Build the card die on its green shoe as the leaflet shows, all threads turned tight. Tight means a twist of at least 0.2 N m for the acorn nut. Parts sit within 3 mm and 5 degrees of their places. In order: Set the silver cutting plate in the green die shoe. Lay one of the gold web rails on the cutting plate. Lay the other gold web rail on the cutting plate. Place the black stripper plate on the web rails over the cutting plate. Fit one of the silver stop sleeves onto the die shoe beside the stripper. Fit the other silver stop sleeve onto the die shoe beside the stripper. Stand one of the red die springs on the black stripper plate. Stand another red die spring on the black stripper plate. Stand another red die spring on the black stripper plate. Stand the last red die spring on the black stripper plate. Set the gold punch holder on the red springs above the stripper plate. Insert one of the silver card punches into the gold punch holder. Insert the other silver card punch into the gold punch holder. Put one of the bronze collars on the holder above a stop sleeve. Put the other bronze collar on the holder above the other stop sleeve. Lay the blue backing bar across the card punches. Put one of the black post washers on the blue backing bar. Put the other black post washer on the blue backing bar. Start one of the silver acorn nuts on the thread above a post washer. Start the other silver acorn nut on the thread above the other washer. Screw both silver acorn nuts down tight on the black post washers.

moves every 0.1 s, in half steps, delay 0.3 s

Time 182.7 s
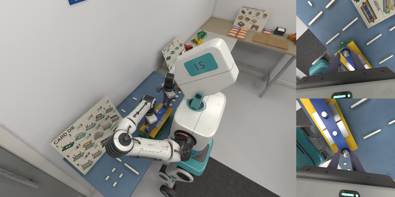C549 R536725428500600500464500593038e570665495 L503723377500600500454500589045e475636310

hold
R500500500500500500461 L500500500500500500460
L500500500500500500460
L500500500500500500460
hold
L500500500500500500461
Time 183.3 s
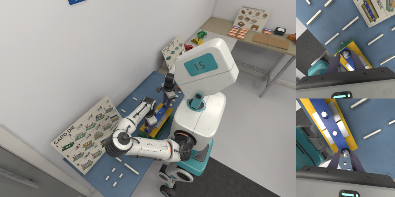C549 R536725428500600500464500593038e570665495 L503725377500600500453500589045e475636310

hold
R499500502500504500500 L500500500500504500500
R499500502500524500500 L500500500500522500500e502498501
R499500502500550500500 L500500500500546500500
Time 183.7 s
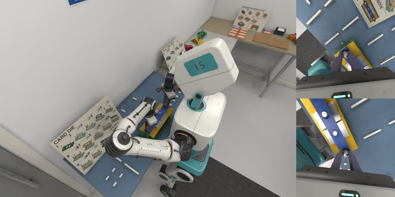C549 R536725428500600500464500593026e570665495 L503725377500600500453500588027e475636310

R499500502500580500500e505484498 L500500500500576500500
R500500500500604500500 L500500500500598500500
R500500500500614500500 L501500498500608500500
R500500500501614498500e504476496 L501500498500610500500e488524501
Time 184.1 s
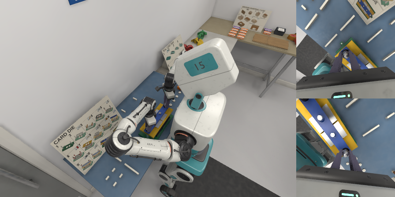C549 R536725428500600500482500598026e570664495 L503725377500600500470500595027e474637310

R498500499501614498500 L501500498499610502500
R498500499500616500500 L499500497500610500500
R499500497500616500500e506476496 L499500497500610500500e489522499
R499500497500614500500 L500500496500610500500
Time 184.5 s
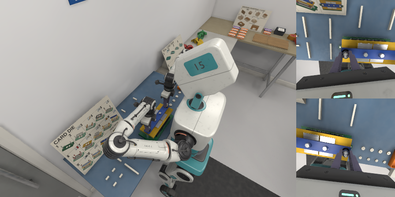C549 R536725428500600500560500580026e572660495 L503725377500600500546500589027e471643310

R497500496500614500500 L500500496500610500500
R497500496500614500500e505476494 L498500495500608500500e493520501
R496500498500614500500 L497500496500608500500
R495500497500616500500 L497500496499610502500
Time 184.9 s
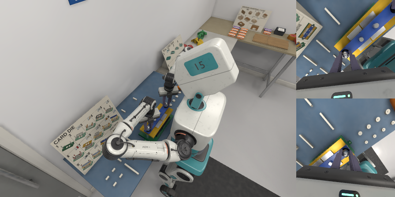C549 R537725429500600500600500506026e573655494 L503725377500600500597500526027e469648311

R495500497500616500500e504474491 L497500496499610502500e495518502
R495500497500614500500 L496500496500610500500
R494500499500614500500 L496500496500610500500
R494500499500616500500e505472489 L495500497499610502500e496516500
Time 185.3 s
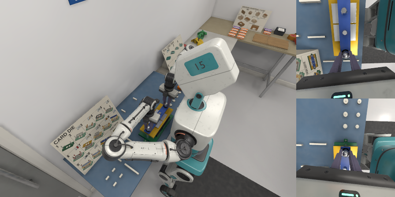C549 R537725429500600500577500436026e575651493 L504725377500600500590500455027e466653312

R494500499500616500500 L495500497499610502500
R493500501500614500500 L495500497500608500500
R493500501500614500500e507470486 L495500497500608500500e496516500
R493500501500616500500 L494500499502610501500
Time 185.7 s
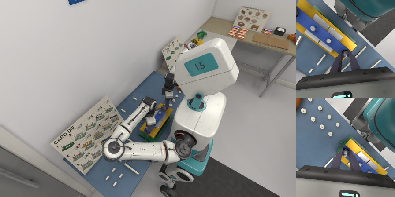C549 R537725428500600500489500401026e576645491 L504725377501600500517500401027e465657312

R495500502502616501500 L496500500502610501500
R495500502502610501500 L496500500502610501500e498516504
R495500502500590500500 L496500500502610501500
R496500503500566500500 L496500500502606501500
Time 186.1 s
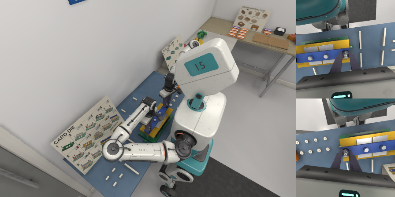C549 R537725428500600499417500444026e578639488 L504725377501600500439500421027e464661313

R496500503503536499500 L497500501500586500500e497510501
L497500501500562500500
L497500501502534501500
hold
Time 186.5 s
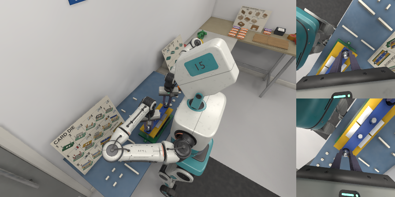C549 R537725428500600499400500509026e579634486 L503726377500600500400500491027e463666314

R496500503
hold
R500500500500500500500
hold
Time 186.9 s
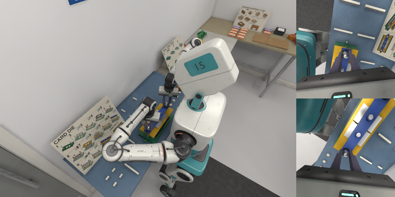C549 R537726428500600500401500515026e579634485 L503726377500600500402500521027e463666314

hold
hold
R500500500500500500512 L497500501500500500512
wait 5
R500500500500498500500 L502500501500498500500
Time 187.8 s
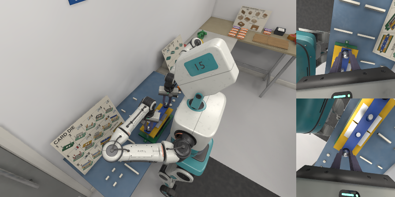C549 R537726428500600500401500515027e579634485 L503726377500600500402500521032e463666314

R497500501500478500500 L502500501500480500500
R496500503500454500500 L500500500500456500500
R499500502500426500500 L500500500500426500500
R500500500500400500500 L500500500500400500500e503484495
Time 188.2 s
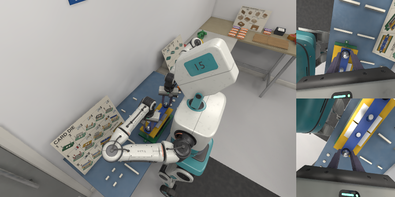C549 R537725428500600500401500512038e579634485 L503725377500600500402500518039e463666314

R500500500500388500500 L500500500500388500500
R500500500499386502500e496524513 L501500498500384500500e507478495
R500500500499384502500 L501500498500384500500
R500500500500384500500 L500500500500386500500
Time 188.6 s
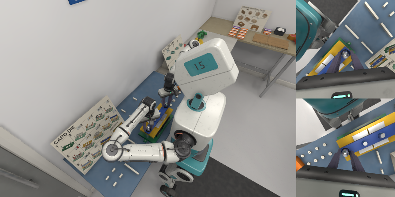C549 R536726428500600500412500452038e578638488 L503726377500600500409500458039e463664313

R500500500500386500500 L500500500500386500500e505482498
R500500500500386500500 L500500500500384500500
R500500500500384500500e495520506 L502500501500384500500e506476496
R500500500500384500500 L500500500500386500500
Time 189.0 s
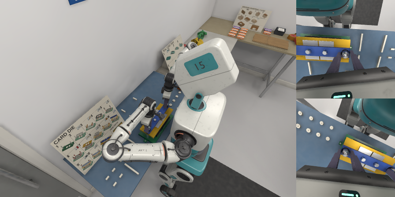C549 R536725428500600500480500402038e576645491 L503726377500600500474500403039e464661312

R500500500500386500500 L500498500500386500500
R500500500500386500500e494522508 L500500500500384500500e507476499
R500500500500386500500 L500500500500384500500
R500500500500384500500 L500500500500386500500
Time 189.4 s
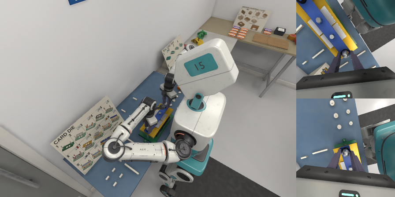C549 R536725428500600500563500422038e575650492 L503726377500600500557500418039e466656312

R500502500498384499500e496520504 L500500500501386498500e510478498
R500502500498386499500 L500500500500386500500
R500500500500386500500 L500500500500384500500
R500500500500384500500e493518501 L500500500501384498500e513476497
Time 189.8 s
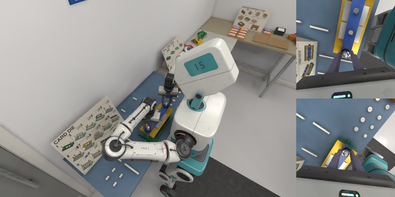C549 R536725428500600500600500498038e573655494 L503726377500600500600500491039e467651311

R500500500500384500500 L500500500501386498500
R500500500500386500500 L500498500500386500500
R500500500500386500500e495518502 L500500500500384500500e513472500
R500500500500386500500 L500500500500386500500
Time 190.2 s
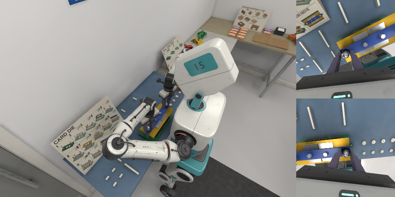C549 R536726428501600500566500575038e572659494 L503726377500600500571500571039e470646311

R500500500500404500500 L500500500500406500500
R500500500500428500500 L500500500500430500500
R500500500500460500500 L500500500500458500500
R500500500500486500500
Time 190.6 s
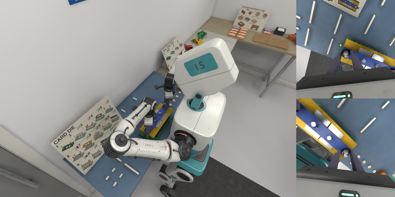C549 R536725428500600500487500599038e570664495 L503726377500600500494500600039e472640311

hold
hold
R500500500500500500461 L500500500500500500461
hold
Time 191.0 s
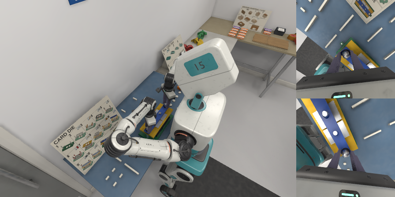C549 R536725428500600500463500593038e569666495 L503726377500600500469500595039e473638311

hold
hold
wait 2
R500500500500510500500e503490499 L501500498500510500500
R500500500500532500500 L501500498500530500500e499502497
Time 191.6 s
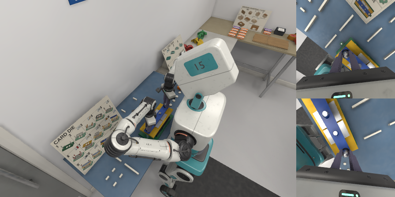C549 R536725428500600500462500593026e569666495 L503726377500600500468500595027e473638311

R500500500502560501500 L501500498500554500500
R500500500502588501500 L501500498500582500500
R500500500500606500500 L501500498500600500500e487524498
R500500500500614500500 L501500498500606500500
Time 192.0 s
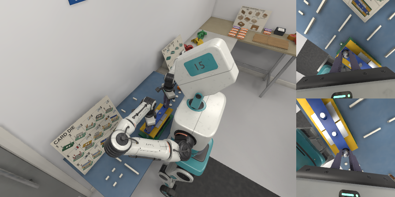C549 R536725428500600500473500596026e570665495 L503726377500600500478500598027e473639311

R501500498500616500500e506476496 L501500498500608500500
R501500498500614500500 L501500498500608500500
R499500497500614500500 L500500496500608500500e493520501
R499500497501616498500 L500500496500608500500
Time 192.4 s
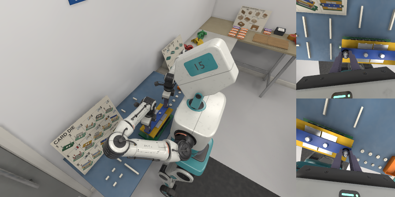C549 R536726428500600500546500589026e571662495 L503726377500600500545500589027e471643311

R499500497501616498500e504474493 L500500496500608500500
R497500496500614500500 L500500496500608500500
R497500496500614500500 L498500495499608502500e494518504
R497500496500616500500 L498500495499608502500
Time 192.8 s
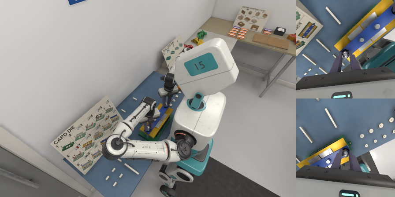C549 R537726429500600500598500522026e573657494 L503726377500600501596500529027e468648311

R496500496500616500500e505476494 L497500496499608502500
R495500497500614500500 L497500496499608502500
R495500497500614500500 L497500496499608502500e495514502
R495500497500616500500 L497500496499608502500
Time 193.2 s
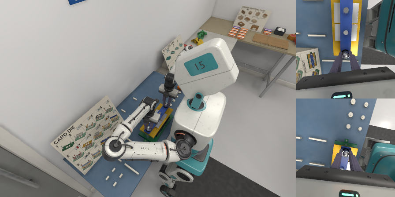C549 R537726429500600500586500449026e574652493 L504726377500600501592500460027e467653311

R494500499500616500500e504470487 L497500496499610502500
R494500499500616500500 L496500498499608502500
R494500499500616500500 L496500498500608500500
R493500501500614500500 L496500498500608500500e497514501
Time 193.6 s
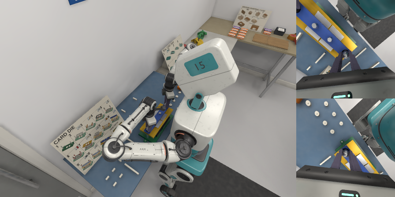C549 R537726428500600500516500401026e576647492 L504726377501600500534500406027e465657312

R495500502500614500500e506470483 L496500498502608501500
R495500502500616500500 L496500498502608501500
R495500502500606500500 L496500500500608500500
R496500503502584501500 L497500501500606500500
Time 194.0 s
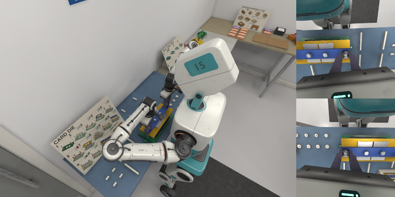C549 R537726428500600500427500432026e577642489 L504726377501600500446500416027e464661313

R496500503502556501500 L497500501502598501500e498510499
R496500503500526500500 L497500501500578500500
L497500501500552500500
L497500501500526500500
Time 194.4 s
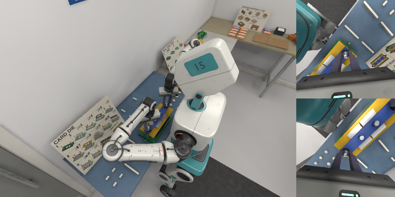C549 R537726428500600500400500502026e579636486 L503726377500600500402500481027e463666314

hold
hold
R500500500500500500500
hold
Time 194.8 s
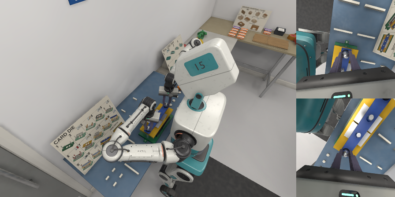C549 R537726428500600500401500514026e579635486 L503726377500600500403500523027e463667314

hold
hold
R499500502500500500512 L499500502500498500512
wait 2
L500500500
hold
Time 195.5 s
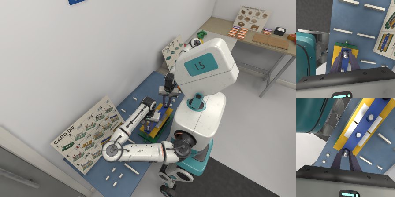C549 R537726428500600500401500514026e579635486 L503726377500600500403500523027e463667314

hold
hold
R500500500500484500500 L500500500500484500500
R499500502500460500500 L500500500500462500500
R497500501500432500500 L500500500500432500500
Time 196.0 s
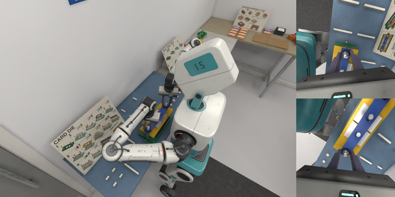C549 R537726428499600500401500514038e579635486 L503726377500600500403500523039e463667314

R498500499500404500500 L500500500500404500500
R500500500502390501500e492524512 L500500500500390500500e504478496
R500500500500386500500 L500500500500386500500
R500500500500384500500 L500498500500384500500
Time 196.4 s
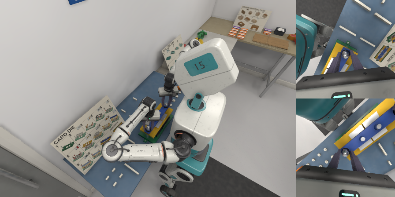C549 R536726428500600500403500476038e578638487 L503726377500600500401500484039e463666314

R500500500500384500500e495524511 L500500500500384500500e504480496
R500500500500386500500 L500500500500386500500
R500500500500386500500 L501500498500386500500
R500500500500384500500e496522509 L500500500500386500500e505478498
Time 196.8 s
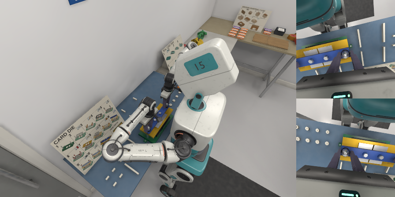C549 R536726428500600500456500410038e576644490 L503726377500600500448500414039e464662313

R500500500500384500500 L500500500500384500500
R500500500500386500500 L500500500500384500500
R500502500498386499500e496522507 L500500500500386500500e507478499
R500500500498386499500 L500500500500386500500
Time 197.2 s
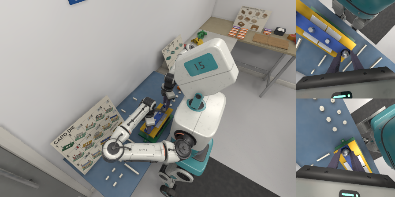C549 R536726428500600500540500409038e575649492 L503726377500600500532500405039e465658312

R502500501500384500500 L500500500500384500500
R500500500500384500500e494520504 L500500500500384500500e507476499
R500500500500386500500 L500500500501386498500
R500500500500386500500 L500498500501386498500
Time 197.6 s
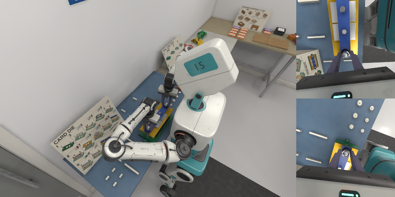C549 R536726428500600500596499472038e573654493 L503726377500600500593501463039e467653311

R500500500500384500500e494518504 L500500500500384500500e511474501
R500500500500384500500 L500500500500384500500
R500500500500386500500 L500500500500386500500
R500502500500386500500e495516502 L500500500501386498500e513474497
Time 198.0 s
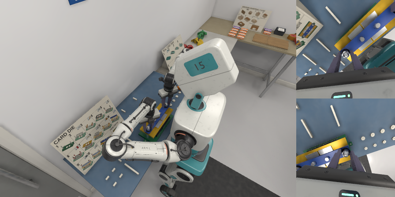C549 R536726428500600500583500555038e572659494 L503726377500600500588500548039e468649311

R500500500500384500500 L500500500501386498500
R500500500500400500500 L500500500500400500500
R500500500500424500500 L500500500500424500500
R500500500500454500500 L500500500500452500500e509486500
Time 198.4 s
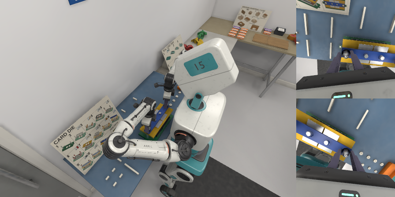C549 R536726428500600500511500599038e570663495 L503726377500600500520500598039e471643311

R500500500500480500500
hold
R500500500
R500500500500502500461 L500500500500500500461
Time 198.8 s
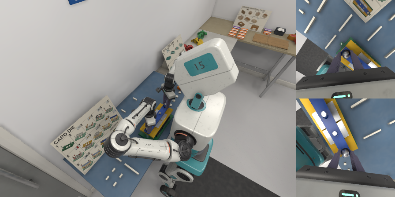C549 R536726428500600500464500593038e570666495 L503726377500600500472500596039e473639311

hold
hold
hold
hold
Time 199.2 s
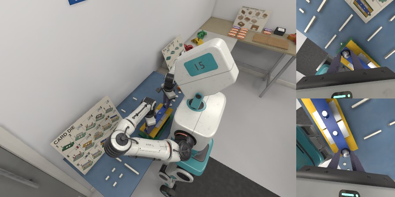C549 R536726428500600500463500593038e569666495 L503726377500600500471500596038e473639311

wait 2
R500500500500516500500 L501500498500516500500
R500500500500538500500e504486500 L501500498500540500500
R500500500500568500500 L501500498500568500500
R500500500500596500500 L501500498500596500500
